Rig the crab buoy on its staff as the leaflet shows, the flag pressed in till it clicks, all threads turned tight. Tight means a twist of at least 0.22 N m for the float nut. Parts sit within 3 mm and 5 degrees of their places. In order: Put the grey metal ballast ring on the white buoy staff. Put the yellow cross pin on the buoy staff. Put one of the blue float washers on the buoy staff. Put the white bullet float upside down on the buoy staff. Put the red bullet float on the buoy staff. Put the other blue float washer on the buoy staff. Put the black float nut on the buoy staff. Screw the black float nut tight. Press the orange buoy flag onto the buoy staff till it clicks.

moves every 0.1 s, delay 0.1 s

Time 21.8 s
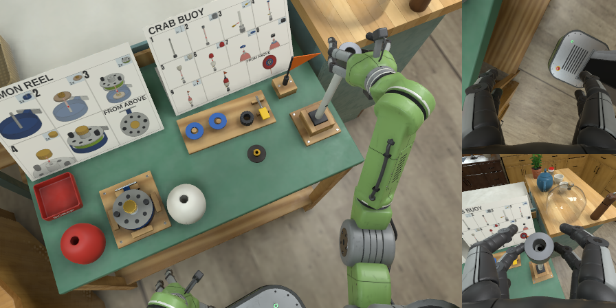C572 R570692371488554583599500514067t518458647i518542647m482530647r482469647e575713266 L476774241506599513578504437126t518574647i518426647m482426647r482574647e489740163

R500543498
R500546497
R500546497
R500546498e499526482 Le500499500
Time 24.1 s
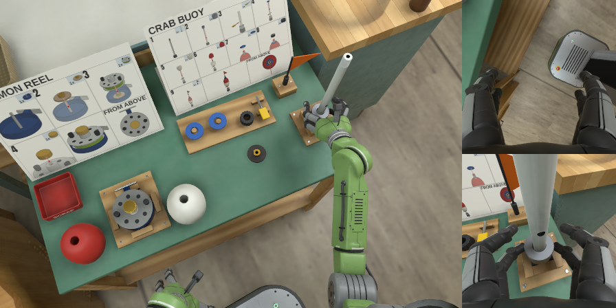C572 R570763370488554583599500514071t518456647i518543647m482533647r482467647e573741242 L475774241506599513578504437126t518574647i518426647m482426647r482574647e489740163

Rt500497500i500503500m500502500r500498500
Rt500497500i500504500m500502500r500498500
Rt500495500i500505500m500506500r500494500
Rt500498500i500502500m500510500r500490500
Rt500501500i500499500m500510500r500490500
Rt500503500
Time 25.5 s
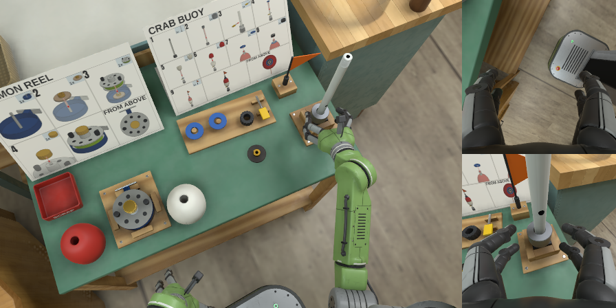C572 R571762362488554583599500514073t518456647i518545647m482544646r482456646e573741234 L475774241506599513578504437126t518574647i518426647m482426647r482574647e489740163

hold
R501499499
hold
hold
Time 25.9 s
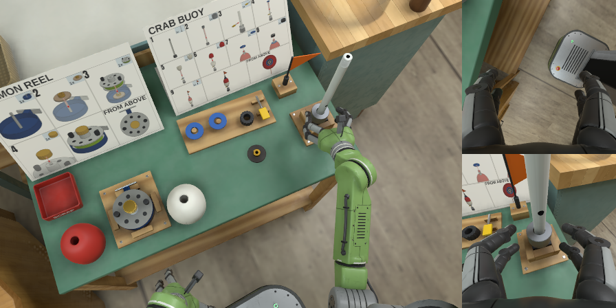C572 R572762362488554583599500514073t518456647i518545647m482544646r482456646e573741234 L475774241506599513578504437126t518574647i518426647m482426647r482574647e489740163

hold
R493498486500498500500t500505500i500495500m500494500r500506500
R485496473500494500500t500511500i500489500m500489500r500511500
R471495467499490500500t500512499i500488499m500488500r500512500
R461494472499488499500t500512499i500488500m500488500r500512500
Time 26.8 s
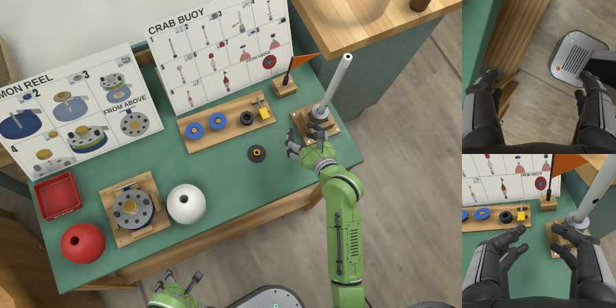C572 R551762351474556579595499532032t518475646i518523645m482523645r482477645e572741228 L475774241506599513578504438126t518574647i518426647m482426647r482574647e489740163

R469510537498499500500t500514496i500480494m500480494r500520494
R466509538498498499500t500501501i500500501m500500501r500500501
R468506533499496499500t500498501
R474503525499496500500
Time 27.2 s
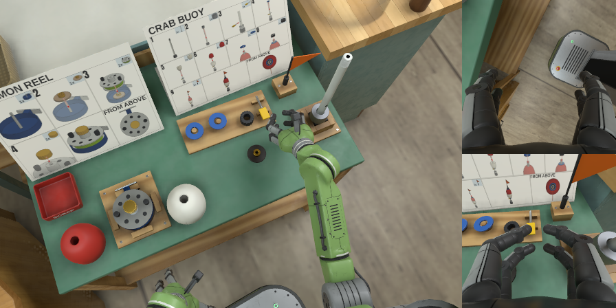C572 R537766366473559576594500533020t518480645i518516645m482516645r482484644e568739245 L475774241506599513578504438126t518574647i518426647m482426647r482574647e489740163

R485501512i500505501
R495499504500499500500m500502500
R500499499
hold
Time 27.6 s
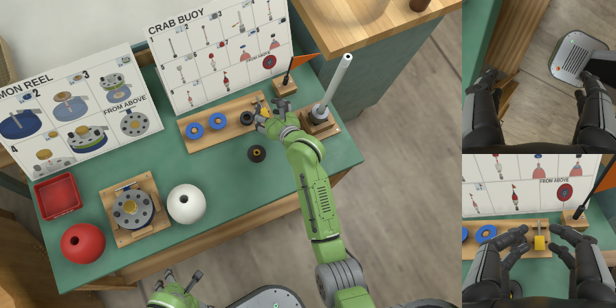C572 R532767371471559575593500536032t518476646i518524647m482524647r482476647e567738249 L475774241506599513578504437126t518574647i518426647m482426647r482574647e489740163

R500501500
R498508504
R497515507
R497518507
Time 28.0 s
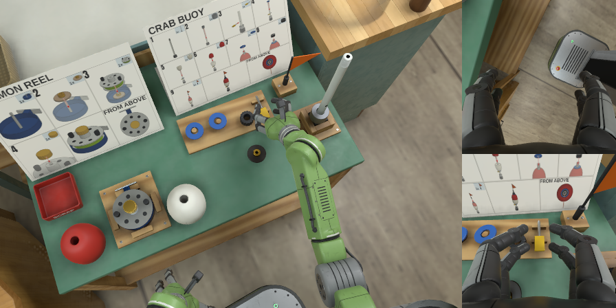C572 R531770372471559575593500537033t518476646i518524647m482524647r482476647e567739250 L475774241506599513578504437126t518574647i518426647m482426647r482574647e489740163

R499515505
R500513502
R500511500
R500506499
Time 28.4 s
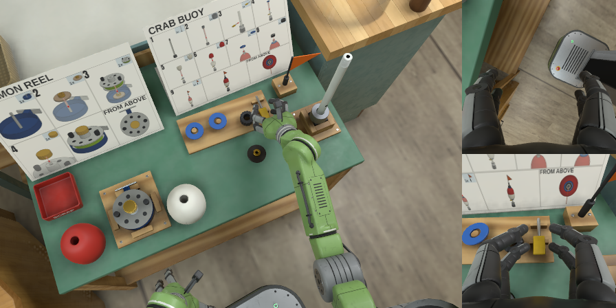C572 R531776374471559575593500537033t518476646i518524647m482524647r482476647e566739252 L475774241506599513578504438126t518574647i518426647m482426647r482574647e489740163

hold
hold
Rm500490500r500509500
Rm500480493r500521493
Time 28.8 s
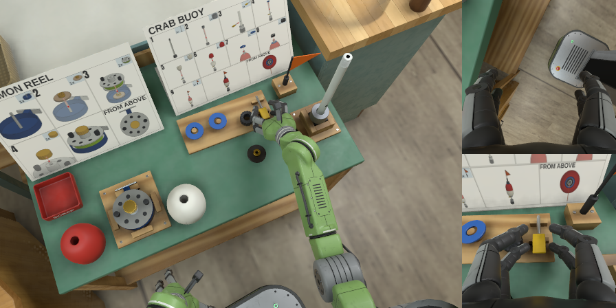C572 R531777374471559575593500537033t518476646i518524647m482520647r482480647e566739252 L475774241506599513578504437126t518574647i518426647m482426647r482574647e489740163

Rm500480493r500520493
Rm500480491r500520491
Rr500520491
hold
hold
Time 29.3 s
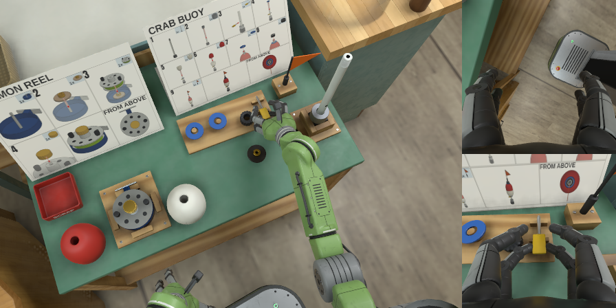C572 R531777374471559575593500537033t518476646i518524647m482517645r482483645e566739252 L475774241506599513578504437126t518574647i518426647m482426647r482574647e489740163

Rm500480491
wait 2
R501486498500499500500
R504473496
R514470489500497500500
R524476480499495501500
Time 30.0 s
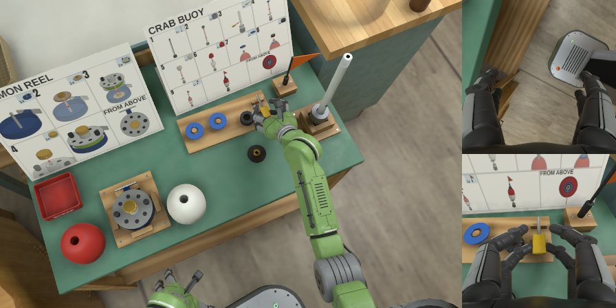C572 R533769372469559575592500538033t518476646i518524647m482517645r482483645e567738250 L475775241506599513578503437126t518574647i518426647m482426647r482574647e489740163

R533478471500493501500
R537478465500492500500e512505473 Le500499500
R536481460500491500500
R532484460500490500500
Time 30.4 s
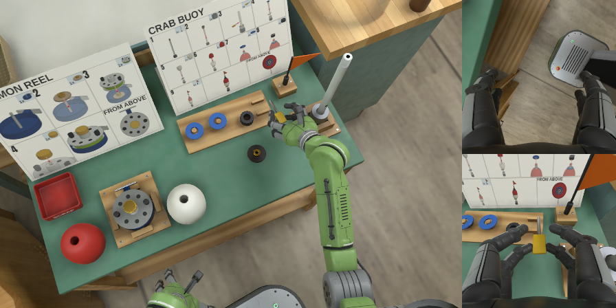C572 R547760359461559571588500548033t518476646i518524647m482517645r482483645e572740239 L476774241506599513578504437126t518574647i518426647m482426647r482574647e489739163

R523490465500491500500
R517493472500494500500
R524492480499499500500
R537487487499504500500
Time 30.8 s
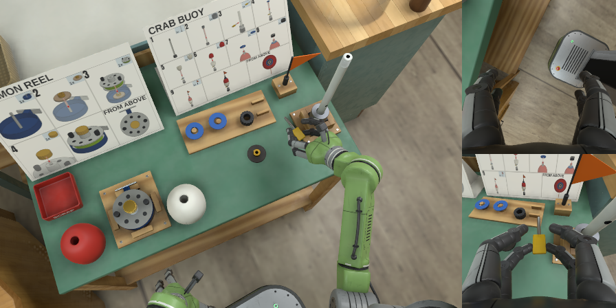C572 R556757347456559567584500555033t518476646i518524647m482517645r482483645e573740231 L475774241506599513578504438126t518574647i518426647m482426647r482574647e489739163

R547482494500508500500
R551481499500510500500
R545482502500509500500
R536485503500508500500
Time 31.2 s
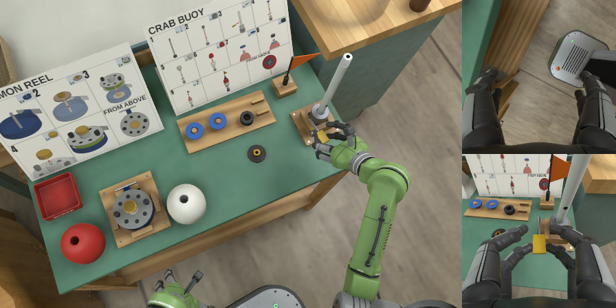C572 R575749346464559572590501545033t518476646i518524647m482517645r482483645e575738232 L476774241506599513578504437126t518574647i518426647m482426647r482574647e489739163

R520491502
R508497500
hold
hold
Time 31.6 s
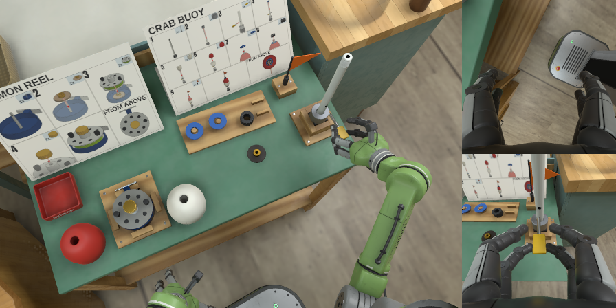C572 R581747346467559573591501541033t518476646i518524647m482517645r482483645e575737233 L476774241506599513578504438126t518574647i518426647m482426647r482574647e489739163

R498499504502501500500
R496499509504502500500
R495499510
R496499507502501500500
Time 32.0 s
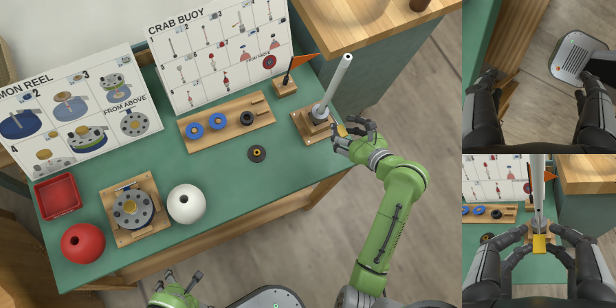C572 R579747349468557576592499539033t518476646i518524647m482517645r482483645e575738234 L476774241506599513578504437126t518574647i518426647m482426647r482574647e489739163

R497499505
R497499504
R497499504501500500500
R498499504
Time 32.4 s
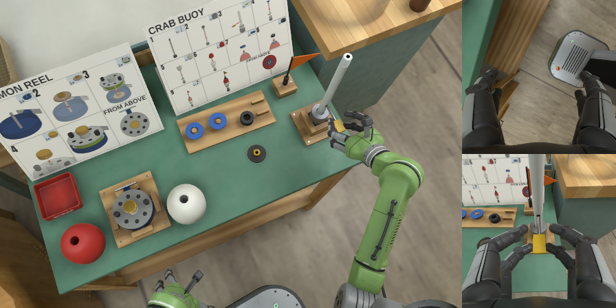C572 R578747352468556577592499539033t518476646i518524647m482517645r482483645e576738235 L476774241506599513578504437126t518574647i518426647m482426647r482574647e489739163

R499499503
hold
hold
hold
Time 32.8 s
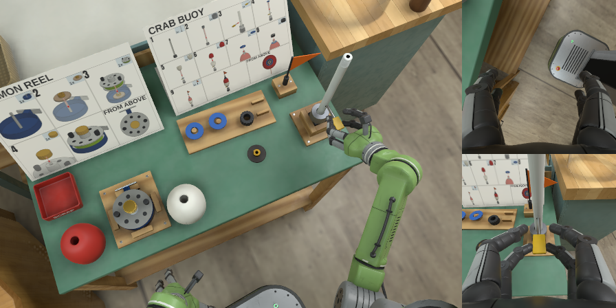C572 R578747353468556577592499539033t518476646i518524647m482517645r482483645e576738236 L476774241506599513578504437126t518574647i518426647m482426647r482574647e489739163

R498499503
R496500508
R494500511
R495499511
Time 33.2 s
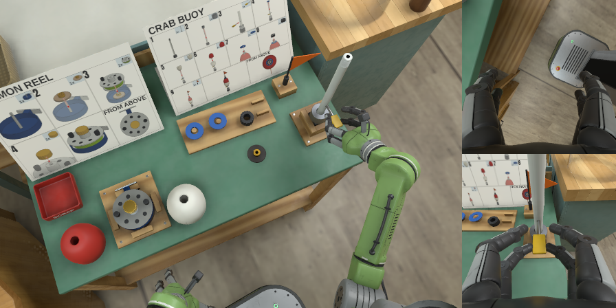C572 R576748356468556577592499539033t518476646i518524647m482517645r482483645e576738238 L476774241506599513578504437126t518574647i518426647m482426647r482574647e489739163

R495499510
R495498510
R495499510
R495498510
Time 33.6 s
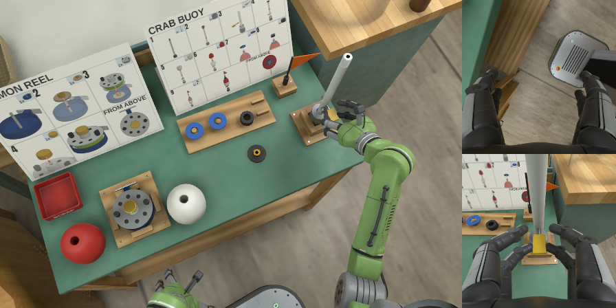C572 R574747361468556577592499539033t518476646i518524647m482517645r482483645e577737242 L476774241506599513578504437126t518574647i518426647m482426647r482574647e489739163

R497499506
hold
hold
R500499498
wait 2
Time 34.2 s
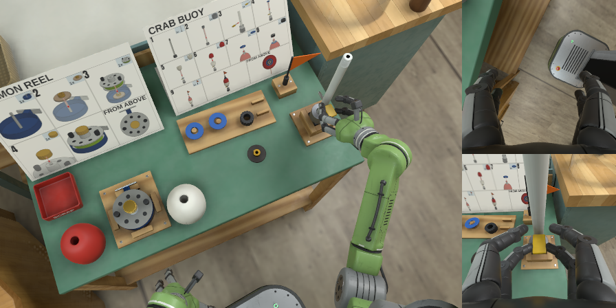C572 R574747362468556577592499539033t518476646i518524647m482518645r482482646e577737243 L476774241506599513578504437126t518574647i518426647m482426647r482574647e489739163

Rm500490496r500510496
Rm500499500r500501500
Rt500499500i500501500m500501500r500499500
Rt500498500i500502500m500501500r500499500
Rt500497500i500503500m500502500r500498500
Rt500496500i500504500m500502500r500498500
Rt500492500i500508500m500512500r500488500
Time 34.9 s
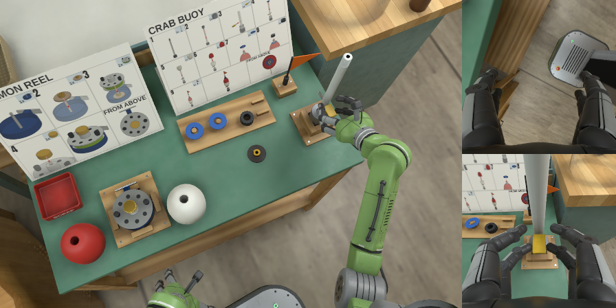C572 R574747362468556577592499539040t518472647i518528647m482521646r482479646e577737243 L476774241506599513578504437126t518574647i518426647m482426647r482574647e489739163

Rt500487500i500513500m500517501r500482501
Rt500485500i500515500m500520501r500480501
Rt500491500i500510500r500486500
Rm500508500
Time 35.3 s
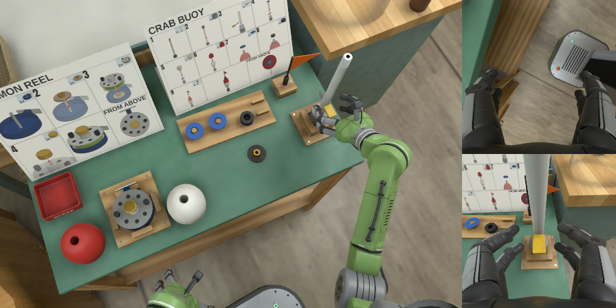C572 R574747362468556577592499539068t518457647i518541647m482539647r482460647e577737243 L476774241506599513578504437126t518574647i518426647m482426647r482574647e489739163

hold
R503497492
R508494478
R506491469500497500500
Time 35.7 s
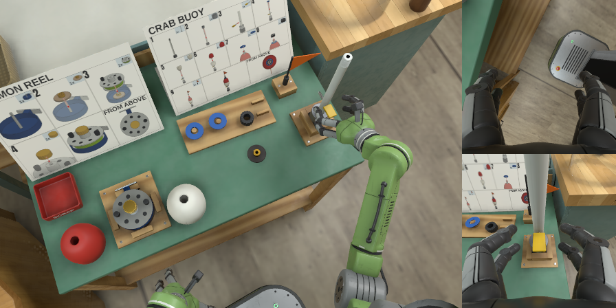C572 R575746359468556577592499539069t518457647i518542647m482542647r482458646e576737240 L476775242506599513578503437126t518574647i518426647m482426647r482574647e489739163

R496489468500493500500
R481487473500489500500
R466490478499485500500
R454496487499483500500
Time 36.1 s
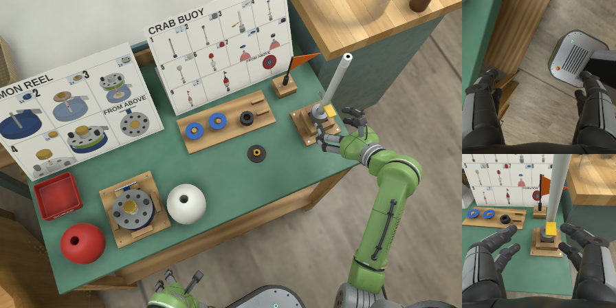C572 R569742348458556572586499551069t518457647i518542647m482543647r482457646e575736234 L476774241506599513578504438126t518574647i518426647m482426647r482574647e489739163

R448504497499484500500
R448512506500486501500
R450517513500488501500
R452521518500489501500
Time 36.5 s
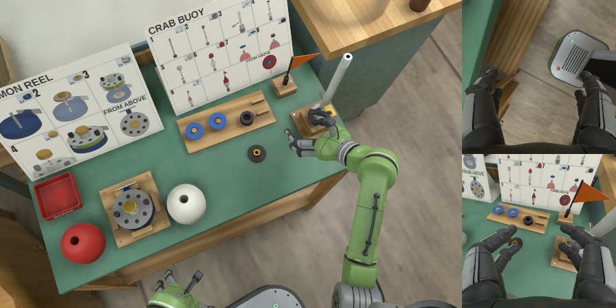C572 R545747350444556561573499568069t518457647i518542647m482543647r482457646e574736238 L475774241506599513578504437126t518574647i518426647m482426647r482574647e489739163

R453522520500490500500
R454522520500491500500
R453521520500491500500
R452521519500490500500
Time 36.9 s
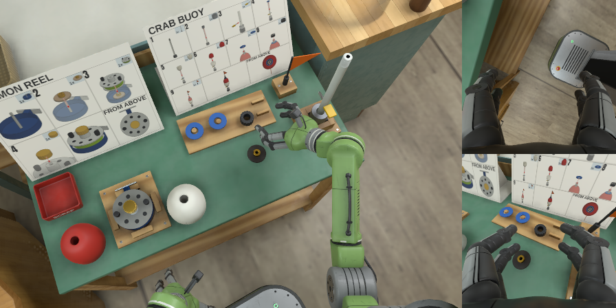C572 R528755358437557554565499576069t518457647i518542647m482543647r482457646e571736249 L475774241506599513578504437126t518574647i518426647m482426647r482574647e489739163

R452520518500489500500
R452518517500488501500
R451517516500487500500
R454515514500488500500
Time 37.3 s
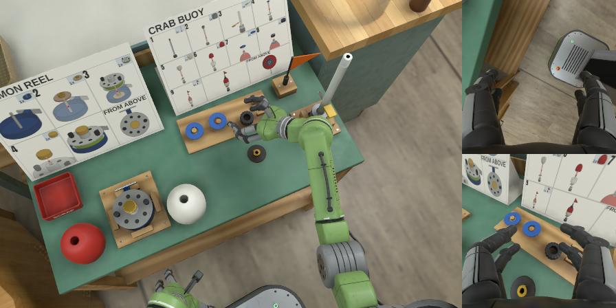C572 R508764365429557542551500586069t518457647i518542647m482543647r482457646e566733263 L475774241506599513578504438126t518574647i518426647m482426647r482574647e489739163

R461511511500490500500
R474507506500493500500
R488502502
R497500499
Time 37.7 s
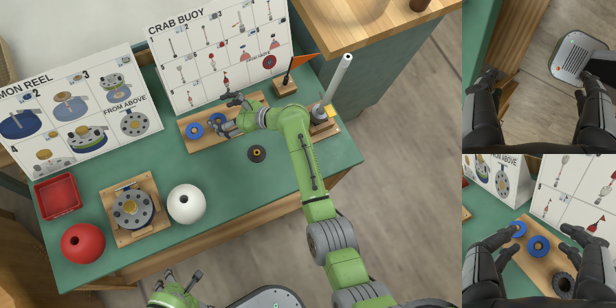C572 R497767368425557534542500591069t518457647i518542647m482543647r482457646e561730271 L475775241506599513578504437126t518574647i518426647m482426647r482574647e489739163

R500498498501500500500
hold
hold
R495508502
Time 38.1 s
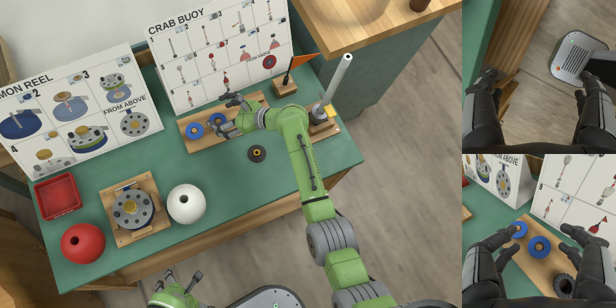C572 R497767368425557535542500591069t518457647i518542647m482543647r482457646e561730271 L476774241506599513578504437126t518574647i518426647m482426647r482574647e489739163

R492516503500499501500
R492519503
R494516502
R496513500
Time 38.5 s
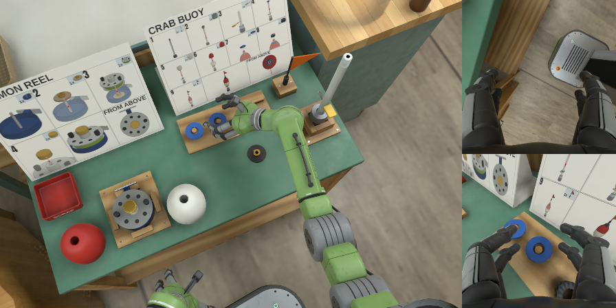C572 R494774370424556534541500591069t518457647i518542647m482543647r482457646e560730274 L475774241506599513578504438126t518574647i518426647m482426647r482574647e489739163

R499511499
R500506499
hold
hold
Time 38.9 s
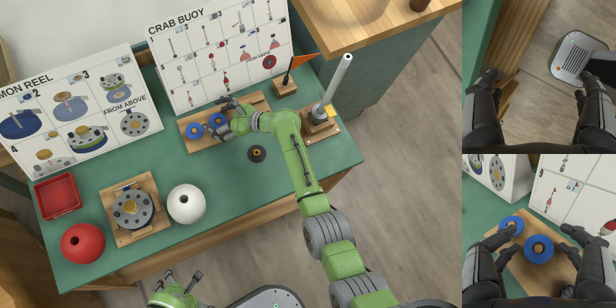C572 R493777370424556534541500591069t518457647i518542647m482543647r482457646e560730274 L475774241506599513578504437126t518574647i518426647m482426647r482574647e489739163

hold
Rm500483500r500516500
Rr500516501
Rm500478496r500521496
Rm500479495r500521495
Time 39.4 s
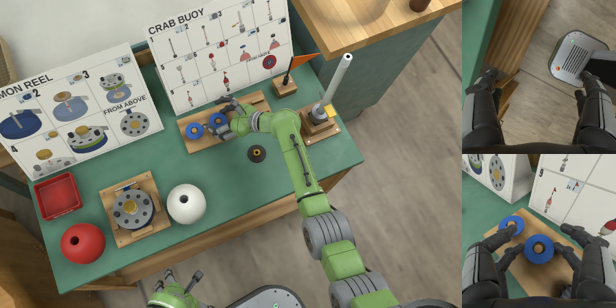C572 R493777370424556534541500591069t518457647i518542647m482532647r482467647e560730274 L475774241506599513578504437126t518574647i518426647m482426647r482574647e489739163

Rm500479495r500521495
hold
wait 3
R501485499
R504472498500501500500
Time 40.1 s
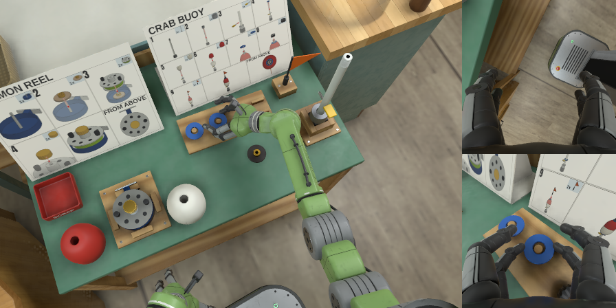C572 R493776369425556534541500591069t518457647i518542647m482532647r482467647e560730274 L475774241506599513578504437126t518574647i518426647m482426647r482574647e489739163

R514463497500503500500
R524463494500506500500
R534461492500508500500
R539460491500509500500
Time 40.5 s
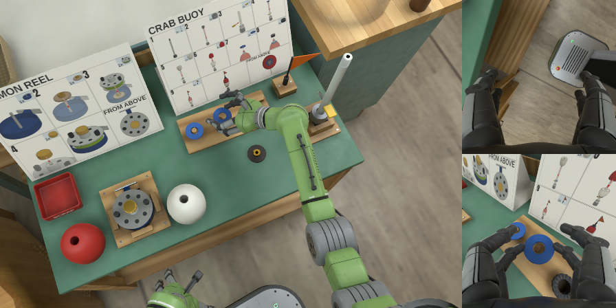C572 R502761368427556540548500588069t518457647i518542647m482532647r482467647e563731267 L475774241506599513578503437126t518574647i518426647m482426647r482574647e489739163

R541459490500509500500
R540459488500509500500
R540460486500509500500
R539460485500509500500
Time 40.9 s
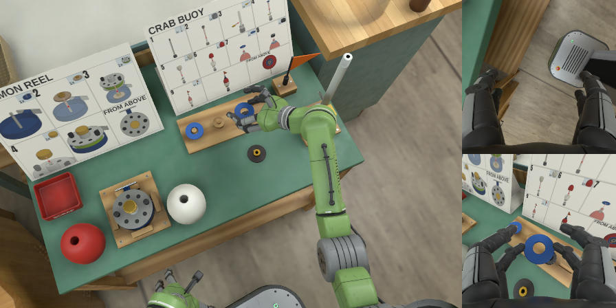C572 R517746364433556548558500582069t518457647i518542647m482532647r482467647e569730259 L476774241506599513578503437126t518574647i518426647m482426647r482574647e489739163

R539460483500509500500
R538460481500508500500
R538461479500508500500
R537460478499508500500
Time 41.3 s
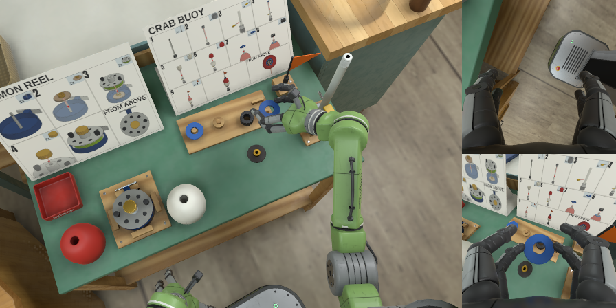C572 R535728356440556557569500573069t518457647i518542647m482532647r482467647e572728251 L475774241506599513578503437126t518574647i518426647m482426647r482574647e489739163

R537460479499509499500
R537459481500509500500
R538458487500509500500
R538457493499510500500
